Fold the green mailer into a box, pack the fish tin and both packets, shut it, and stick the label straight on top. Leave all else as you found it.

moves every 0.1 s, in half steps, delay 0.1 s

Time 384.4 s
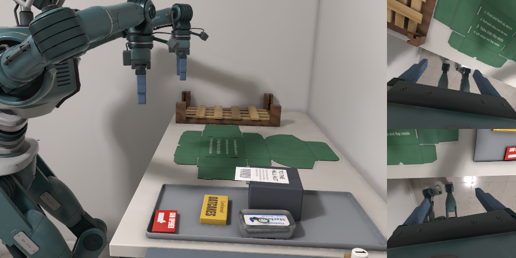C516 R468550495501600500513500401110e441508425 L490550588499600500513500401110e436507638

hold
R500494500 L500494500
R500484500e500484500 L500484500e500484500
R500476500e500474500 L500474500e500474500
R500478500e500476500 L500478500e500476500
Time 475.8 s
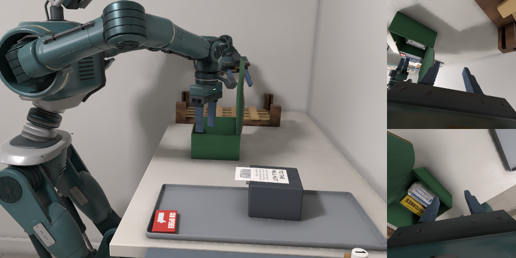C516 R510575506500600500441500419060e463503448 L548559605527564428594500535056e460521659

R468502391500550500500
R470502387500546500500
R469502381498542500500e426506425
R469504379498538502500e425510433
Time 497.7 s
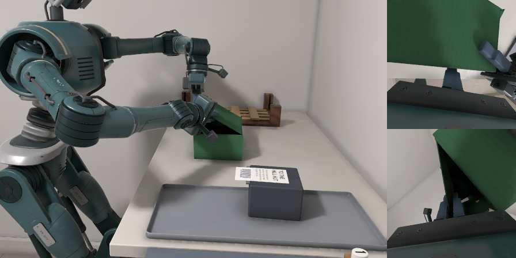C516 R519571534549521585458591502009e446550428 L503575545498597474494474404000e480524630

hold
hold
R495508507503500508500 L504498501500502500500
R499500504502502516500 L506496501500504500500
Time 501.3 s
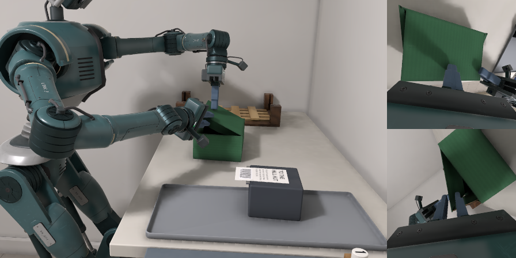C516 R513570521553519583459591505018e429554420 L518568546496597474484474405000e482522624

R483486448501502480500 L494516503e500500502
R502488464503504463500e445562511 L490528503
R512490466504508453500 L490536503
R515490460504512449500 L488542503
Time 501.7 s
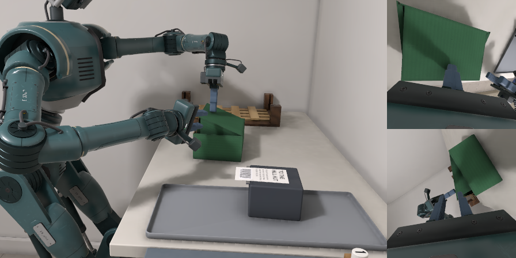C516 R510567511557508582477597507029e416565421 L516572546496597474484474405000e482524626

R520492449501522456500e441604562 L490542501
R527494440500532466500e447586563 L494542501
R532498434500542480500e457554546 L496532500
R537500425499550492500e471514512 L498516500
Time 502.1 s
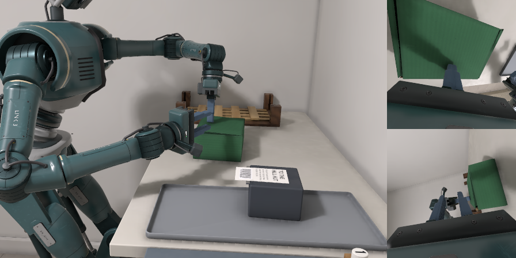C516 R514566499571489570507599509029e405583433 L515581547496597474484474405000e482528627

R534498419498548498500e485478478 L500488502500498500500
R528500418498540502500 L502460504502494502500
R520504417499528506500 L509446507502480504500
R511504414497514508500 L516460514505462505500
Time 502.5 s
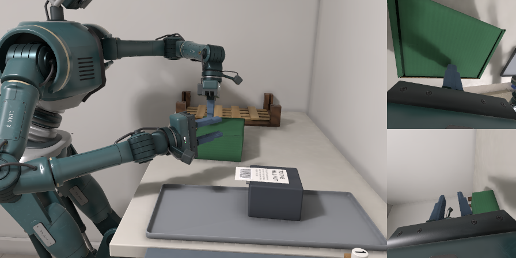C516 R521567479590490543509600504029e403574425 L516575547497597475491475404000e482524627

R503506411493502509500 L525476521509450505500
R497510410491492511500 L527484523509444507500
R493512408494488513500 L527486521509442507500
R491510408494486513500 L527486523509442507500
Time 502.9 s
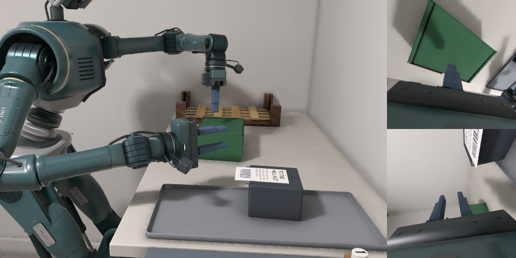C516 R521568462590499545502600500029e397577427 L520571551500598480525480405000e481520626

R491510408494484513500 L527486525509440505500
R491510412494486513500 L527488525509440505500
R498518434493490511500 L527488523509442507500
R507532461495492507500 L527488523509442507500e502478484
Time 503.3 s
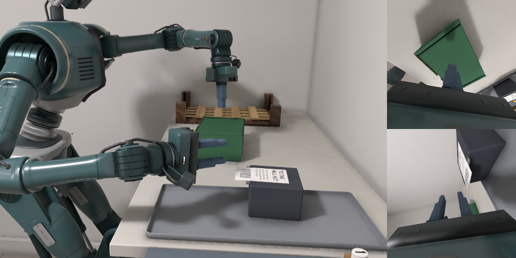C516 R519571443584509553492600495029e399574425 L526568557504599488565488425000e482517624

R512538486499496504500 L527488523509442507500
R514536500 L527486525509442507500
R511528505 L527486525509442505500
R507518505 L527486525509440505500
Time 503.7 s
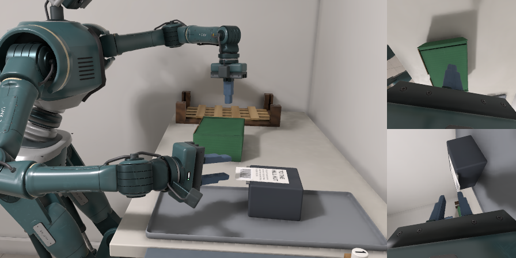C516 R521578440582512556490599493029e403576427 L532566562502600496591496459000e482513620

L520492516507456505500
R500502500 L509496507
R500500500 L500500502502496500500
L498500500
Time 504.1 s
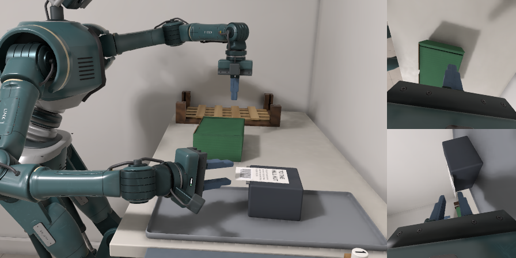C516 R522580441582512556490599493029e403577427 L535564565500600500599500483000e483513618

hold
R500500500500500500492
R504504503
R511512507500502500500
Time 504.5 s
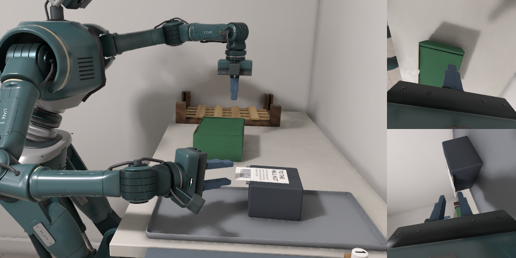C516 R522580441582512556490599493029e404577427 L535564565500600500599500483000e483513618

R522514513
R531512518
R526506517
hold
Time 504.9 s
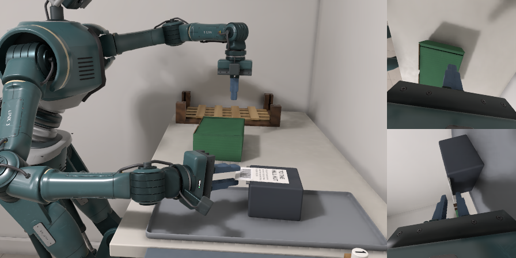C516 R528582444583512555490599493021e408578429 L535564565500600500599500483000e483513618

R502500502
R500500498500500500478
hold
hold
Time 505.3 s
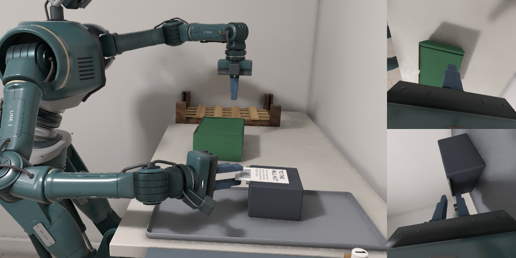C516 R528583444583512555490599493013e409578429 L535564565500600500599500483000e483513618

hold
hold
Re497492492
Re496482484
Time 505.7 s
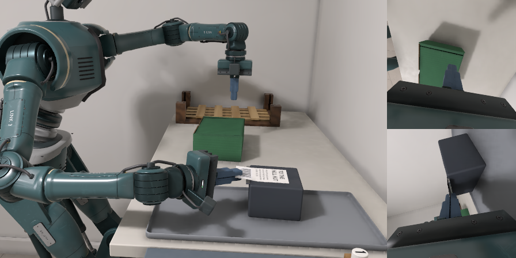C516 R528582444583511555490599494001e409578429 L535564565500600500599500483000e483513618

Re495476478
R498494502
R494480503
R488466503
